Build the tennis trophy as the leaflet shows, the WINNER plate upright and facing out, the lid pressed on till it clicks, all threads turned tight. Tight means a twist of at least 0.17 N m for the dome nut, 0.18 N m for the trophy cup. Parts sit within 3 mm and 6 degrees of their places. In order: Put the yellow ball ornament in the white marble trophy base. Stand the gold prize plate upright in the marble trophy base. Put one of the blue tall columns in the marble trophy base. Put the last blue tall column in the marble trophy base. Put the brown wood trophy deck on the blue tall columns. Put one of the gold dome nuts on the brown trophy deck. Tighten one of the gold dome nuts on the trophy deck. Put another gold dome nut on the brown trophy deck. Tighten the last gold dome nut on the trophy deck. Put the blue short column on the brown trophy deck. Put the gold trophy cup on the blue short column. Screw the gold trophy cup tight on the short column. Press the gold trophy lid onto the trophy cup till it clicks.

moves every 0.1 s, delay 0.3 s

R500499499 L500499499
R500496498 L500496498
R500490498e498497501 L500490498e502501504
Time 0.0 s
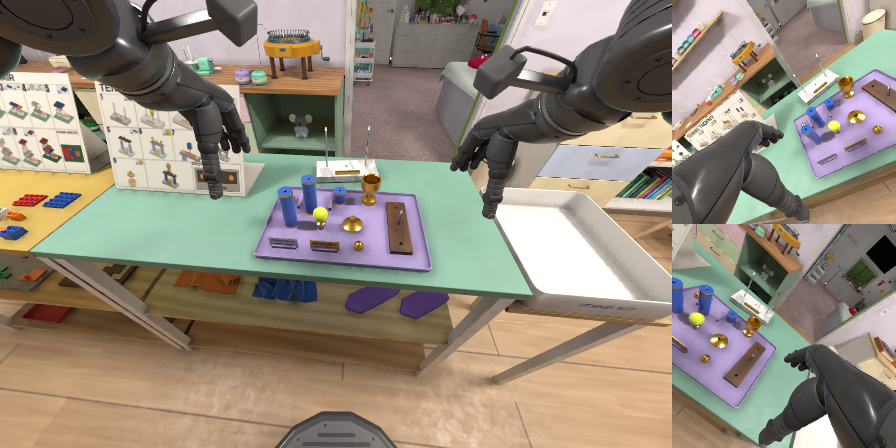C545 R552553324500600500501500600096t515488623i521606624m504606625r487607622l472604602e620535271 L461544324500600500499500400096t515512623i521394624m504394625r487393622l472396602e389521278 E500537

R499482497501500500500e497492501 L500482497501500500500e503498505
R499476498e496486499 L500476497e505494505
R499472497e495481499 L499472497e506489504
R500470498e495479499 L499471498e506486502
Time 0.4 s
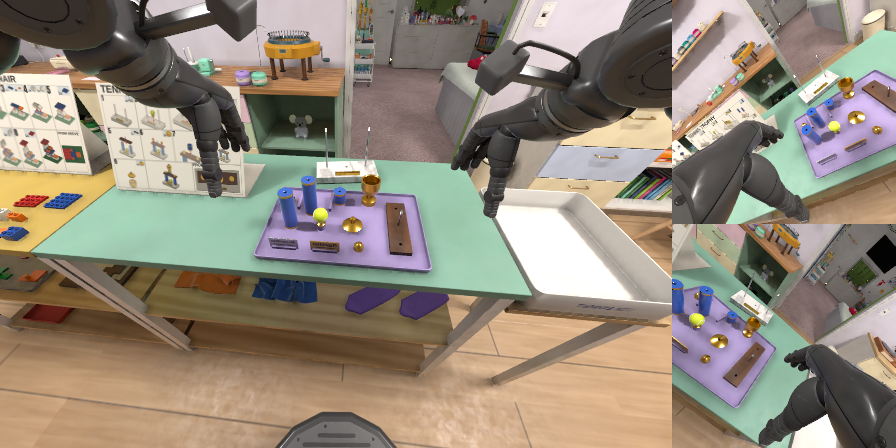C544 R553552325500600500501500600096t515488623i521606624m504606625r487607622l472604602e619537273 L461543325500600500499500400096t515512623i521394624m504394625r487393622l472396602e390524280 E500537

R500474499e496480498 L500475500e505486501
R500479500e497482498 L500478500e504486500
R500481500e498483497 L500481500e502487499
R500479499e498482497 L500480499e502485499
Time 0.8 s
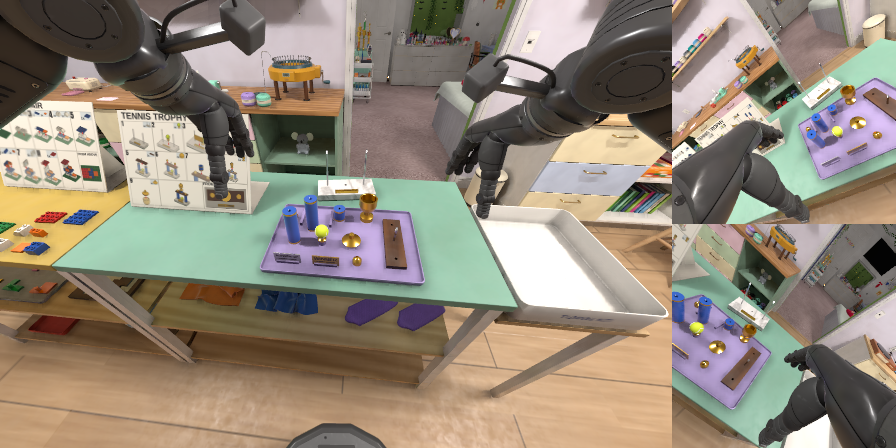C542 R553552331500600501501499600096t515488623i521606624m504606625r487607622l472604602e618539278 L461543331500600500499500400096t515512623i521394624m504394625r487393622l472396602e392529287 E500537

R499477499e498479497 L500477499e504484500
R499476499e498477497 L500476499e504483500
R500476500e498477497 L500475499e505484501
R500477500e498479497 L499478500e503485500
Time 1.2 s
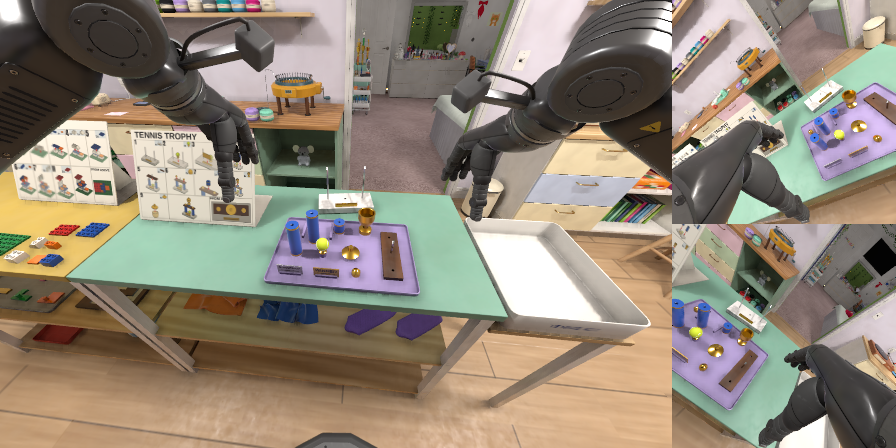C540 R553554335500600501501499600096t515488623i521606624m504606625r487607622l472604602e617542281 L461545335500600500499500400096t515512623i521394624m504394625r487393622l472396602e393533291 E500537

R500478500e498480498 L499478500e504486501
R499479499e498480498 L500479500e504486502
R500480499e499480498 L500480499e504487502
R500485499500500500500e499484498 L500485499e503491502
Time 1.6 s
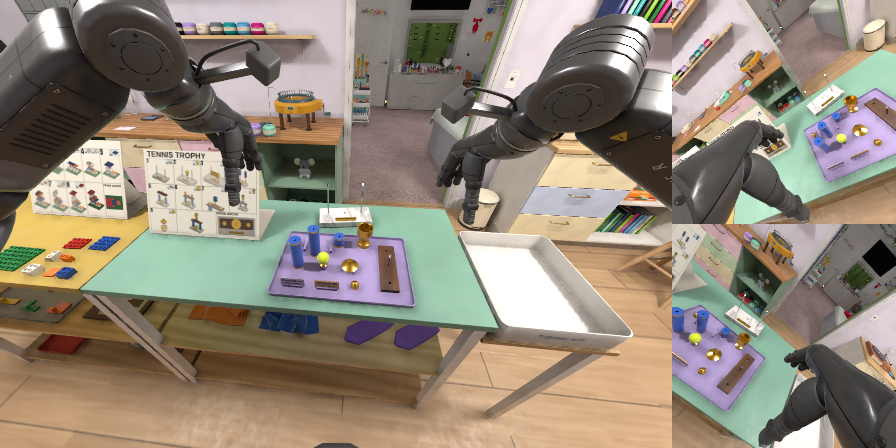C538 R553555339500600500501500600096t515488623i521606624m504606625r487607622l472604602e616543284 L461546339500600500500500400096t515512623i521394624m504394625r487393622l472396602e395537295 E500537

R500492500 L499492499e503500503
Le504505504
L500500499499500500500
R499497499500500500500 L500498499
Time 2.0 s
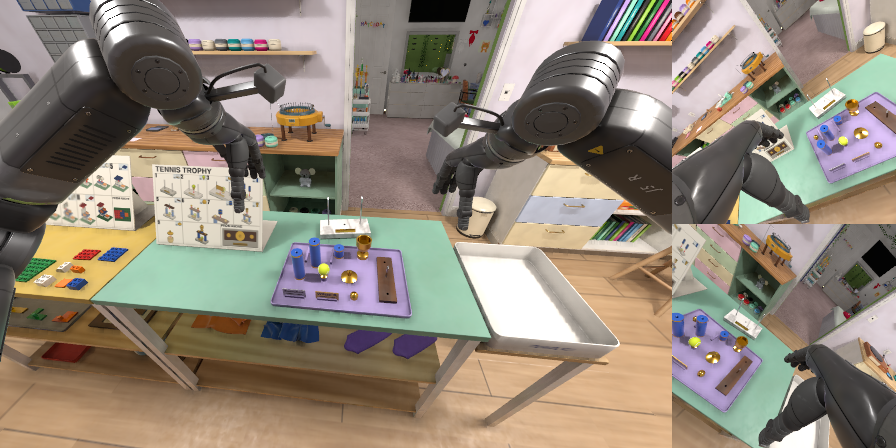C537 R553559342500600500501500600096t515488623i521606624m504606625r487607622l472604602e616546286 L461550342500600500499500400096t515512623i521394624m504394625r487393622l472396602e396543298 E500537

hold
hold
R500498498 B500501499
B502504492
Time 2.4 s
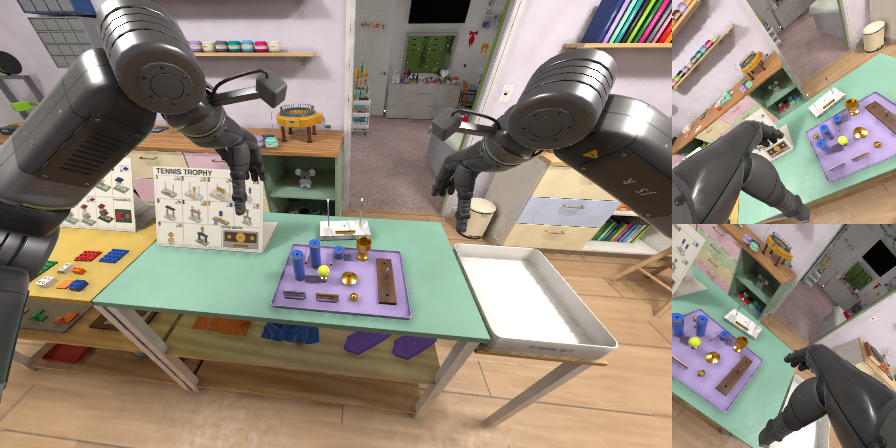C537 R553559342500600500501500600096t515488623i521606624m504606625r487607622l472604602e615546286 L461550342500600499499499400096t515512623i521394624m504394625r487393622l472396602e397544299 E500537

B504508480
B507514467
B509519456
B511524445
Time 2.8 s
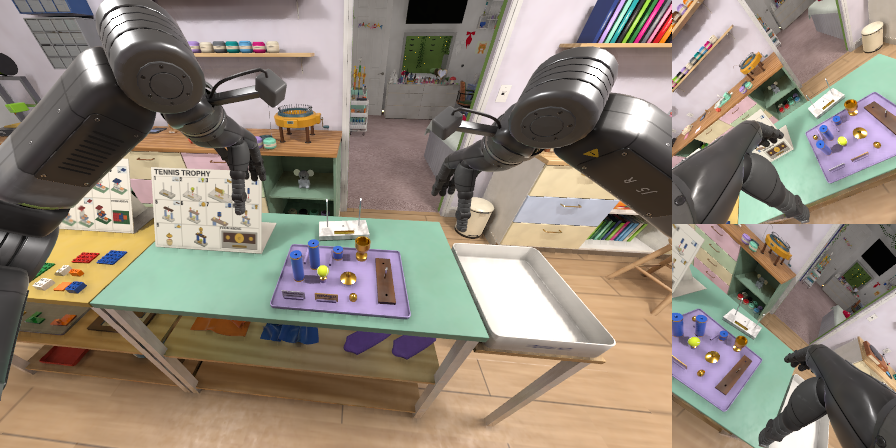C537 R553558342500600500501500600096t515488623i521606624m504606625r487607622l472604602e615546286 L461550342500600500499500400096t515512623i521394624m504394625r487393622l472396602e397544299 E500537

B513527437
B515530429
B517532424
B518534421
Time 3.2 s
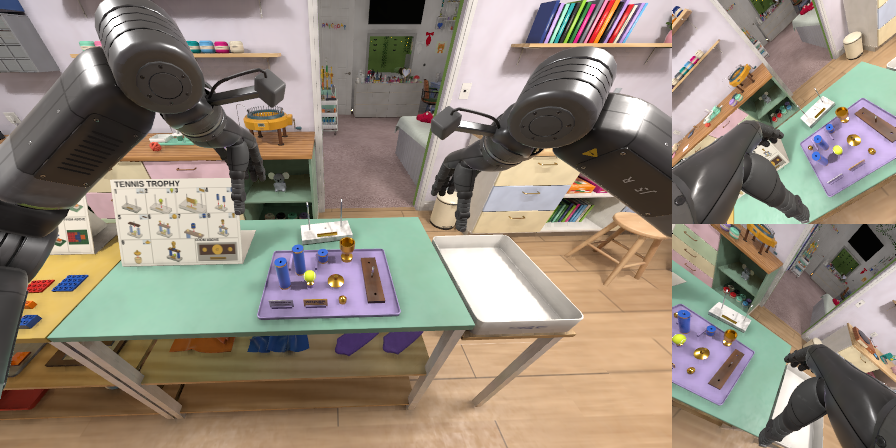C537 R552558342500600500501500600096t515488623i521606624m504606625r487607622l472604602e615546286 L461550342500600500499500400096t515512623i521394624m504394625r487393622l472396602e397544299 E500537

B518534420
B517533422
B517532425
B515530431
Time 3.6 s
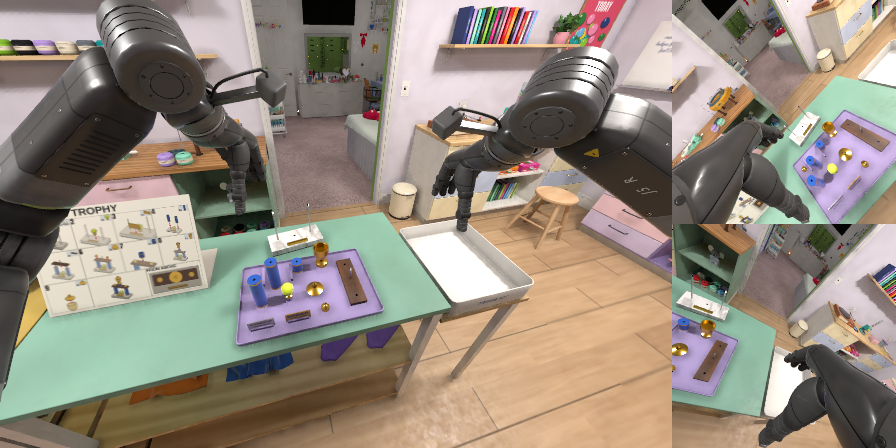C537 R553558342500600500501500600096t515488623i521606624m504606625r487607622l472604602e616546286 L461550342500600500499500400096t515512623i521394624m504394625r487393622l472396602e397544299 E500537

B513526438
B511522448
B509518458
B506513469
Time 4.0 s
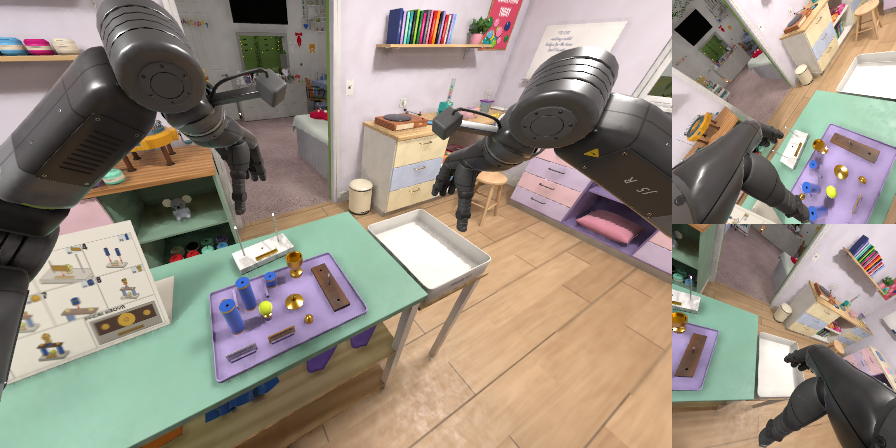C537 R553558342500600500501500600096t515488623i521606624m504606625r487607622l472604602e616546286 L461550342500600499499499400096t515512623i521394624m504394625r487393622l472396602e398544299 E500537

B503507482
hold
hold
hold
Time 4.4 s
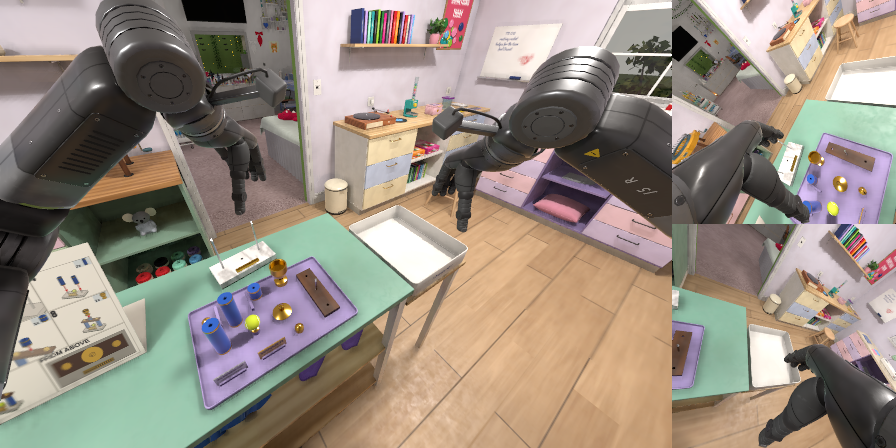C537 R553558342500600500501500600096t515488623i521606624m504606625r487607622l472604602e616546285 L461550342500600499499499400096t515512623i521394624m504394625r487393622l472396602e398544298 E500537

hold
hold
hold
hold
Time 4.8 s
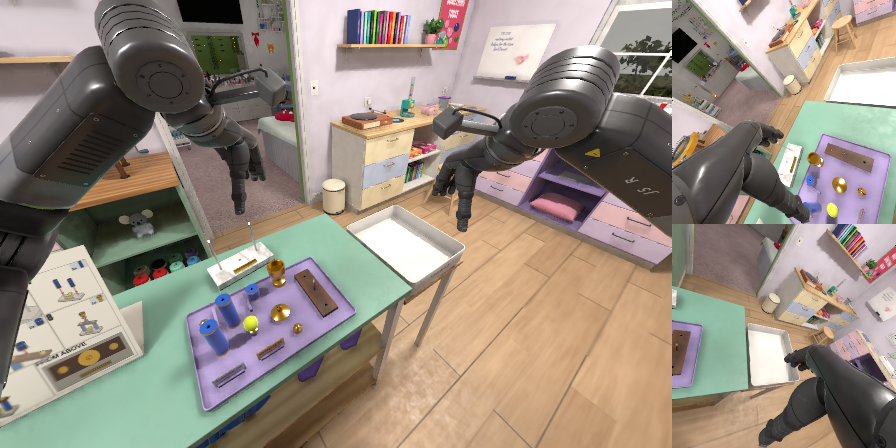C537 R553558342500600500501500600096t515488623i521606624m504606625r487607622l472604602e615546286 L461550342500600500499500400096t515512623i521394624m504394625r487393622l472396602e397544299 E500537

hold
hold
hold
hold
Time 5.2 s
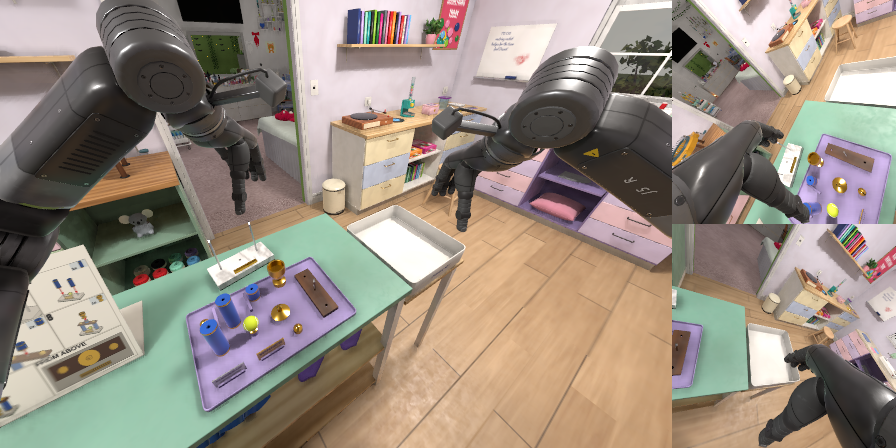C537 R553558342500600500501500600096t515488623i521606624m504606625r487607622l472604602e616546286 L461550342500600500499500400096t515512623i521394624m504394625r487393622l472396602e397544299 E500537

hold
Li501500500r500505501
Lm501500500r500528499l501515506
Li502500500m502500500r501560478l505546502
Lr502560452l507564478
Lr504536447l506549454
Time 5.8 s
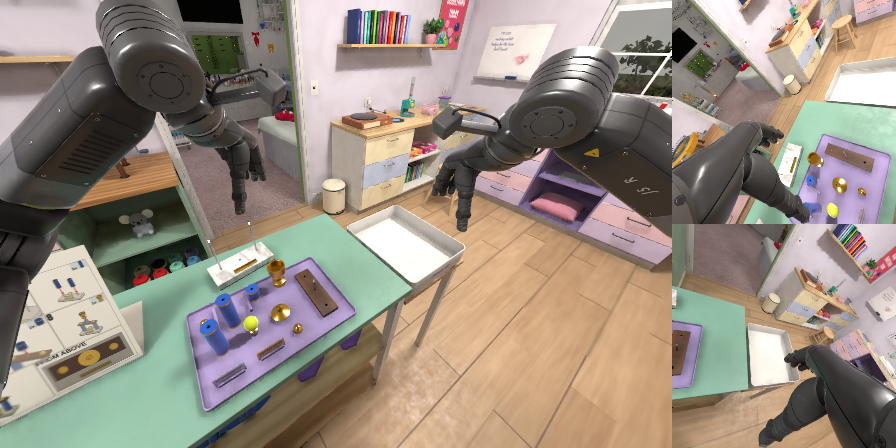C537 R553558342500600500501500600096t515488623i521606624m504606625r487607622l472604602e616546286 L461550342500600500499500400096t515512623i522395624m504394625r487410622l472404606e397544299 E500537

Ll503521458
Li501500500l500500478
Ll500499493
L499503498500502500500t500496501i500507501m500504500r500500499l501499496
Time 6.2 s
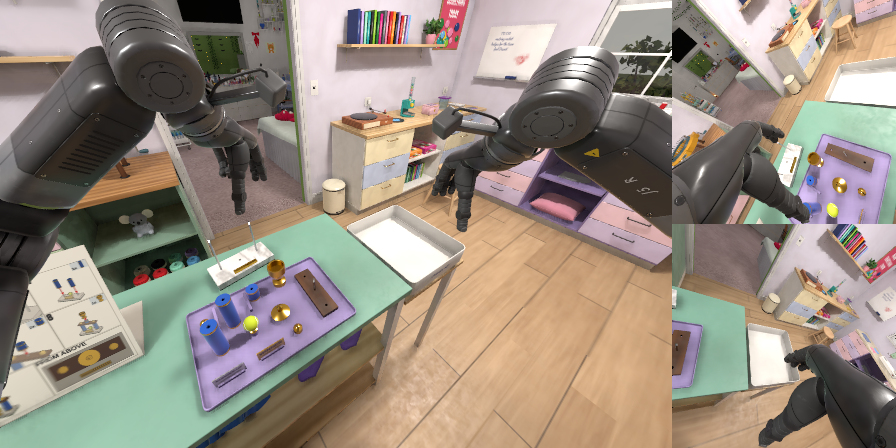C537 R553558342500600500501500600096t515488623i521606624m504606625r487607622l472604602e616546286 L461550342500600500499500400096t515512623i523394624m506394625r490460570l479463568e397544299 E500537

L496513496500505500500t500490501i500513501m500510500e487504491
L492526493500511500500t500489501i500514501m500512500e475510484
L487541490500518500500t500488500i500512500m500512500e467523475
L485552488500523499500t500488500i500510500m500512500
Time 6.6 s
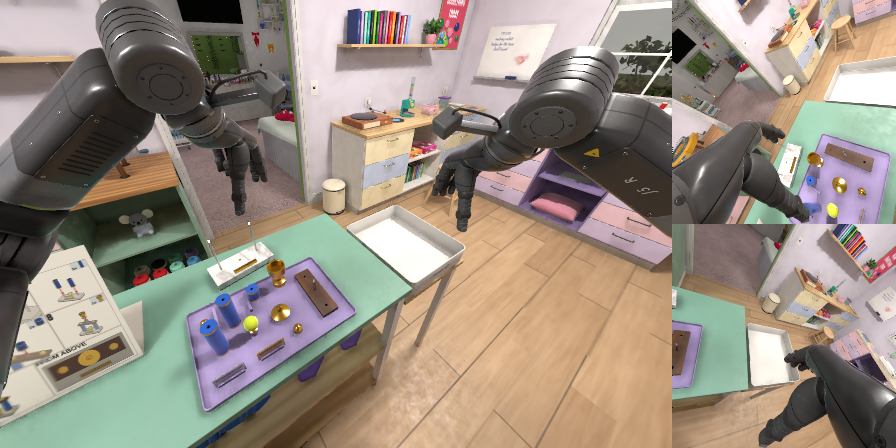C537 R553558342500600500501500600096t515488623i521606624m504606625r487607622l472604602e615546286 L461552342500600500496500400094t515508624i523402625m506398625r490460567l479461560e395545298 E500537

L484558488500526499500t500489500i500504500m500511500
L484559488500527499500t500493500i500504500m500505500
L484558488500527500500t500498500i500501500m501500500
L484558488500526500500t500491500i500506500m500503500r500500498l500500499
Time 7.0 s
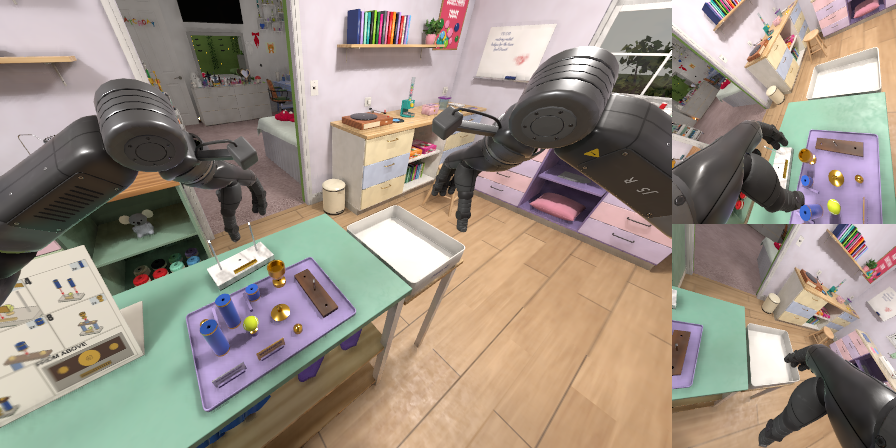C537 R553559342500600500501500600096t515488623i521606624m504606625r487607622l472604602e616546286 L456571338500600500469500405064t515493624i524415626m506413625r490460566l479461559e383556287 E500537

L485558488501527500500t500499500i500500499m500501500r500500499l500501500
L486560489501527499500t500492500i500503500m500505500r500500499l500500499
L487560490500527499500t500503500i500498500m500501500r500500501l500500501
L489561491500526500500t500503500m501500500
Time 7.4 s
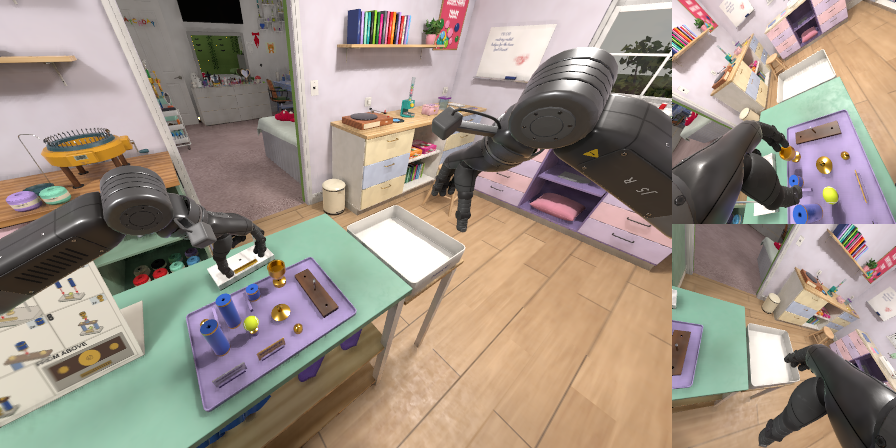C537 R553559342500600500501500600096t515488623i521606624m504606625r487607622l472604602e616546286 L450594334500600500437500422054t515486624i524419625m506416625r490460565l479461559e373567272 E500537

L491559493500526500500m500499500
L494554494501524500500m500499500
L497542496501518500500
L499528498501511500500
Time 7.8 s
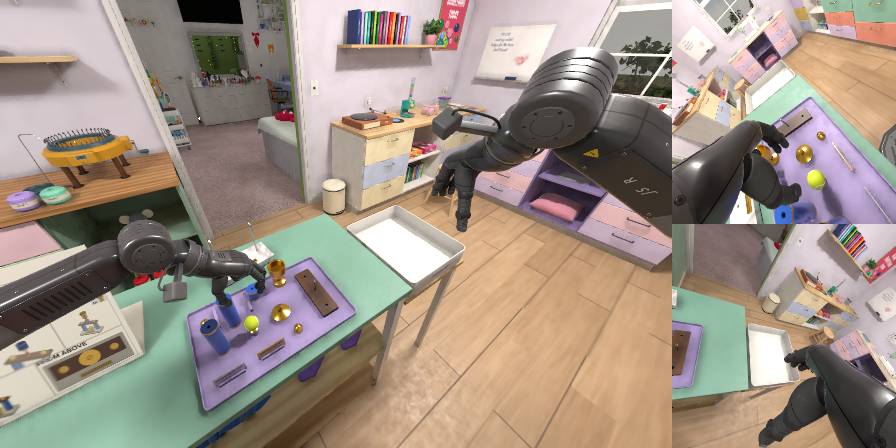C537 R553558342500600500501500600096t515488623i521606624m504606625r487607622l472604602e616546286 L445618331500600500414500449057t515489624i524417625m507417625r490460566l479461560e370573264 E500537

L500512499500505500500
L500503499
hold
hold
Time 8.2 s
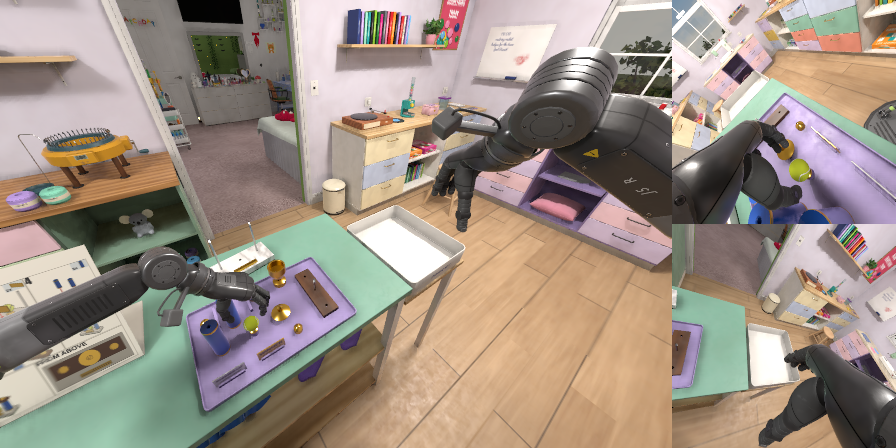C537 R553559342500600500501500600096t515488623i521606624m504606625r487607622l472604602e616546286 L444631330501600500406501465058t515489624i524417625m506417625r490460566l479461560e372578264 E500537

hold
hold
hold
L501498499
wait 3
L501505499t500495500i500504500m500505500
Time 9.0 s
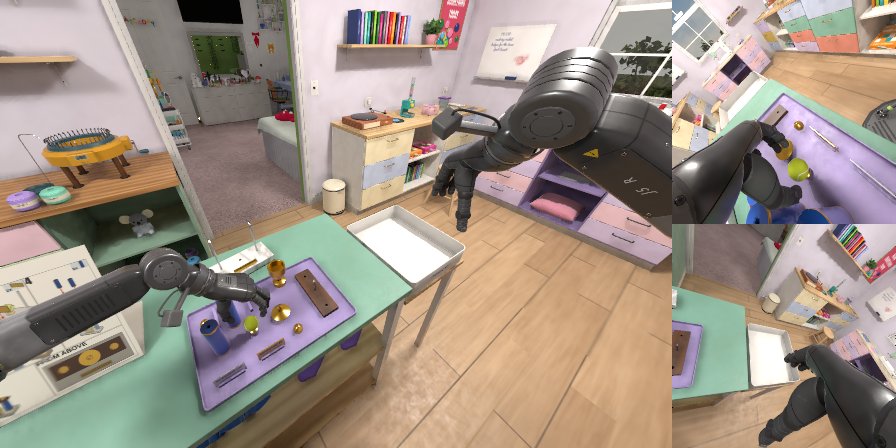C537 R553559342500600500501500600096t515488623i521606624m504606625r487607622l472604602e616546286 L444630330500600500406500465058t515489624i524417625m506417625r490460566l479461560e372577265 E500537

L501512500i500505500
L501518500t500495500i500505500m500505500
L501520500t499500500i500501500m500501500
L501517499t500491499i500504500m500505499r500500499l500500499
L500511499t500499500i500502500m500502500r499500500l500501500
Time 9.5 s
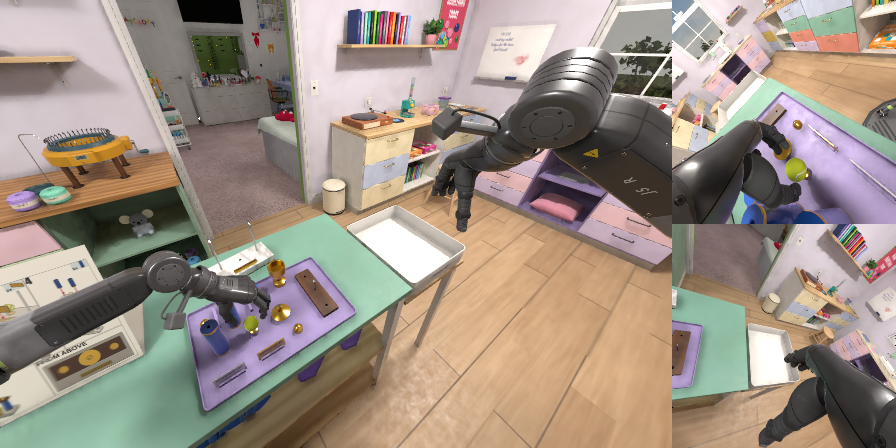C537 R553559342500600500501500600096t515488623i521606624m504606625r487607622l472604602e616546286 L445635330500600500406500465048t515485624i524422625m506422625r490460566l479461560e372579265 E500537

L500505499t501494499i500504499m500504499l500500499
Lt500502500i500501500m500500501l501500500
hold
Lr501500500
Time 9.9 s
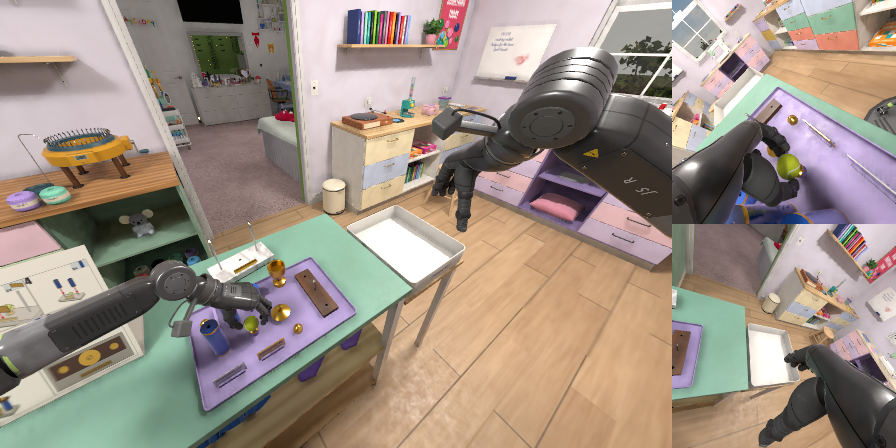C537 R553559342500600500501500600096t515488623i521606624m504606625r487607622l472604602e616546286 L445640330500600500406500465042t515481624i524424625m506425625r490460566l478461560e373581265 E500537

hold
Lt500495500i500505500m500506499
Lt500490500
Li500505500m500506500
Lt500501500i500505500m500502500
Lt500498499i500502499
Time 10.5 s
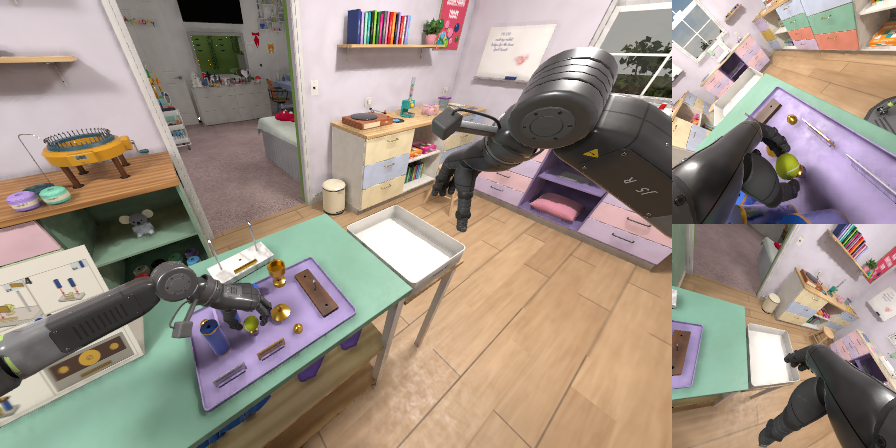C537 R553559342500600500501500600096t515488623i521606624m504606625r487607622l472604602e616546286 L445640330500600500406500465035t515478624i524428625m506429625r491460566l479461559e373581265 E500537

Lt501489498i499505499m500506498r499500498l500500498
Lt502479495i499507498m500508497r500500497
Lt502478494i499509498m500509496l500500497
Lt502479494i499511497m499511496r500500497
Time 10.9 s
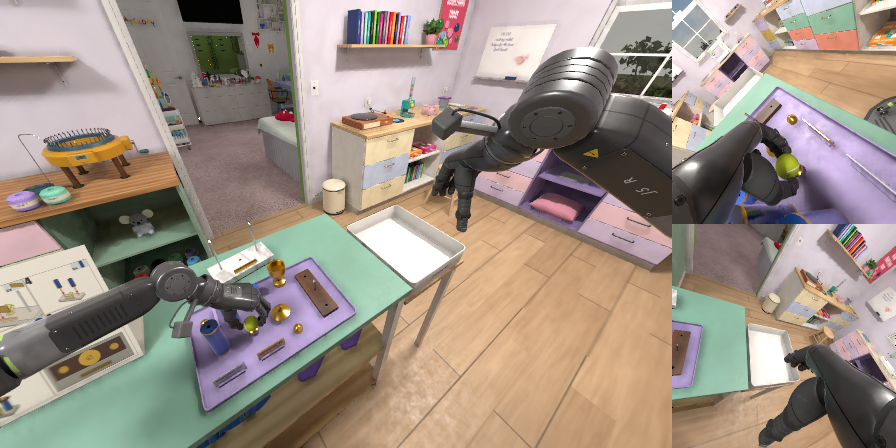C537 R553559342500600500501500600096t515488623i521606624m504606625r487607622l472604602e616546286 L445640330500600500406500465033t515478624i524430625m506430625r490460566l479461559e373581265 E500537

Lr500500497l501499498
Ll501499498
Lr500500497l501499498
hold
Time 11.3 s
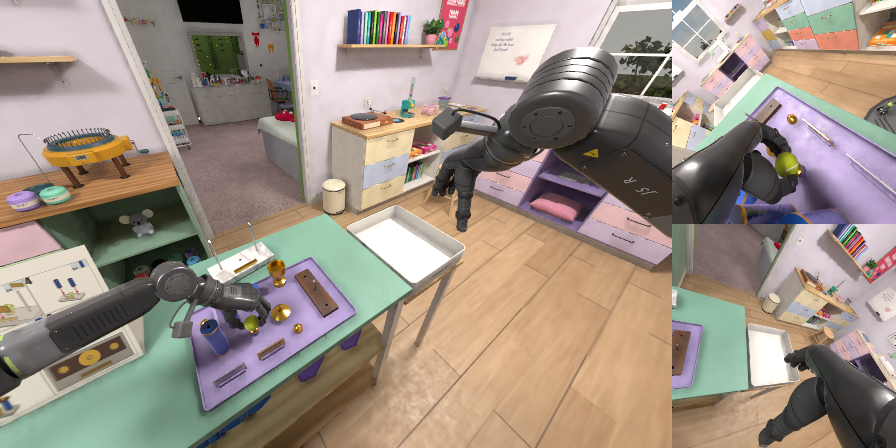C537 R553559342500600500501500600096t515488623i521606624m504606625r487607622l472604602e616546286 L445640330500600500406500465030t516475624i524431625m506430625r490460562l479461556e373581265 E500537

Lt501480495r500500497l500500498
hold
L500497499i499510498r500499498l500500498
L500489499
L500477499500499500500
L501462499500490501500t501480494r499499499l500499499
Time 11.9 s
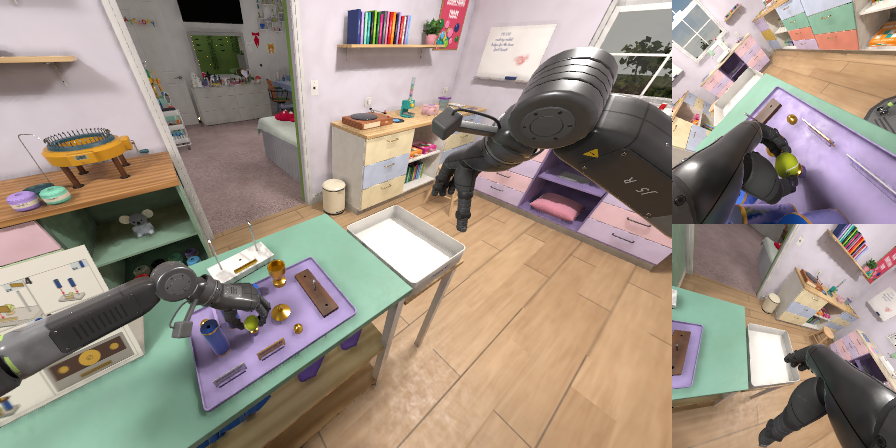C537 R553559342500600500501500600096t515488623i521606624m504606625r487607622l472604602e616546286 L445640330500600500406500465030t515475624i524431625m505431625r491460558l479460553e373581265 E500537

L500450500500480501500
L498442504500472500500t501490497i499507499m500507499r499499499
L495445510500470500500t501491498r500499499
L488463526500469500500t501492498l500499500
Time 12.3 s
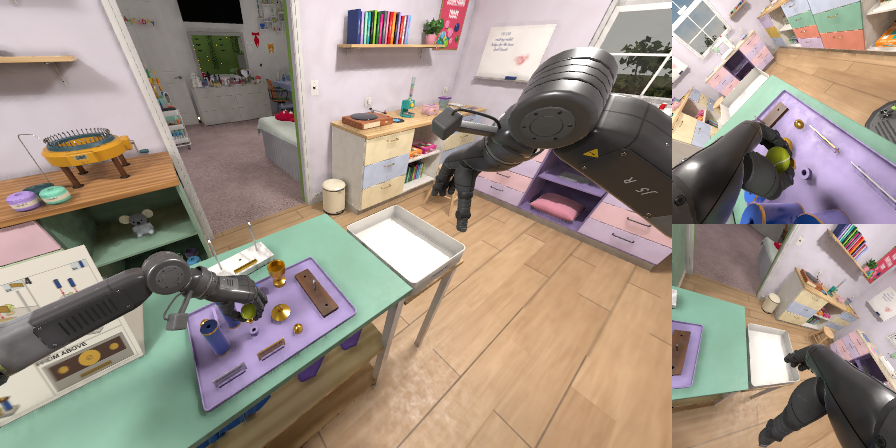C537 R553559342500600500501500600096t515488623i521606624m504606625r487607622l472604602e616546286 L445624330500600500413500450012t516463621i523437624m505436623r490458557l479459551e371576263 E500537

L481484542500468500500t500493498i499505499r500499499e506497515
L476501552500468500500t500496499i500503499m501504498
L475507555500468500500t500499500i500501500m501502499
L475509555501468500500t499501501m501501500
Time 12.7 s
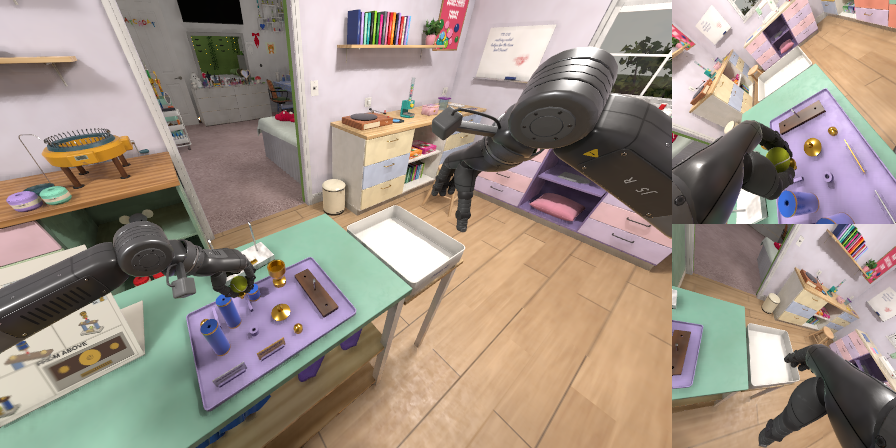C537 R553558342500600500501500600096t515488623i521606624m504606625r487607622l472604602e616546286 L440612340500600500437500422012t516464622i523438624m505438624r490458556l478458551e371572266 E500537

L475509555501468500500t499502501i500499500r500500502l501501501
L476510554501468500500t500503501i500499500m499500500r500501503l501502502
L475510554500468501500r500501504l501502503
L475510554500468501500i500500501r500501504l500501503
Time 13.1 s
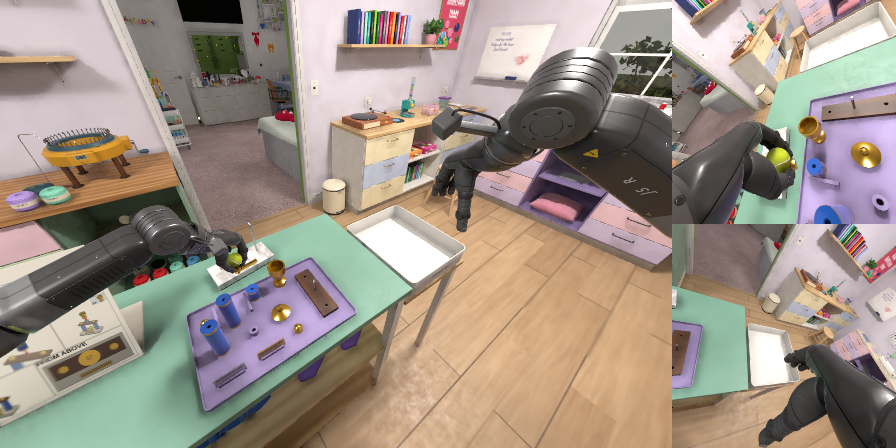C537 R553559342500600500501500600096t515488623i521606624m504606625r487607622l472604602e616546286 L430615361500600500475500403015t515467623i524438625m507437625r490457556l478458551e377575275 E500537

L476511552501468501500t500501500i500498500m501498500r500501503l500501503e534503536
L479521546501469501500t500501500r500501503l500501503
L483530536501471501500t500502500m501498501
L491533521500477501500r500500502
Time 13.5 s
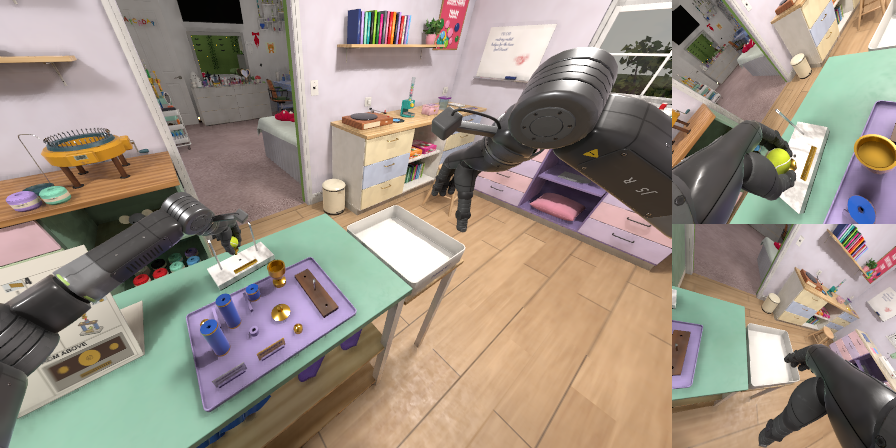C537 R553559342500600500501500600096t515488623i521606624m504606625r487607622l472604602e616546286 L421619382501600499518499402017t515469624i524437625m506437624r490459561l478460555e388578288 E500537

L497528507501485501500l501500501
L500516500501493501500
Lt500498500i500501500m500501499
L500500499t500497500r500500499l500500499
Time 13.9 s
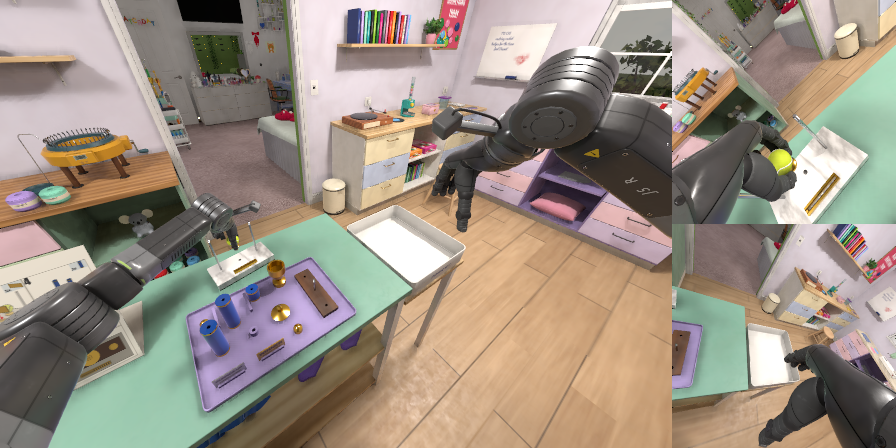C537 R553559342500600500501500600096t515488623i521606624m504606625r487607622l472604602e616546285 L416630392500600500548500412021t515471624i524435625m507435625r490459563l479461557e399582295 E500537

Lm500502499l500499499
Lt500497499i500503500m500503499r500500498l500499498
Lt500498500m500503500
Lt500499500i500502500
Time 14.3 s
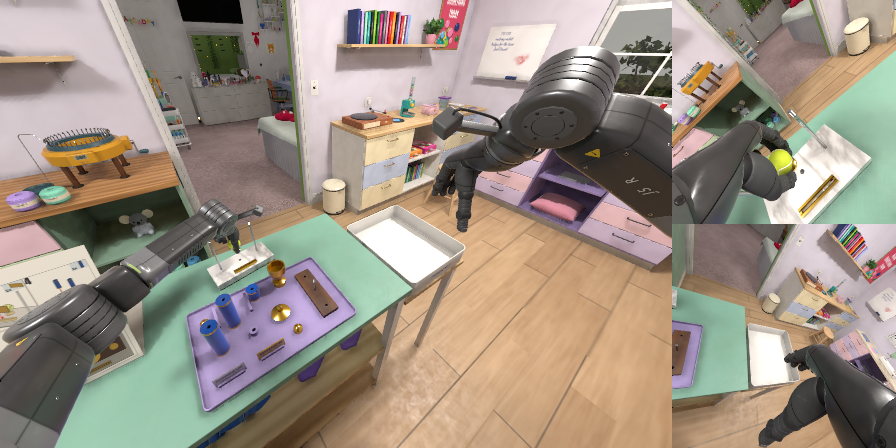C537 R553558342500600500501500600096t515488623i521606624m504606625r487607622l472604602e616546286 L416632392500600500550500413019t515470624i524436625m507435625r490459563l479461557e400583296 E500537

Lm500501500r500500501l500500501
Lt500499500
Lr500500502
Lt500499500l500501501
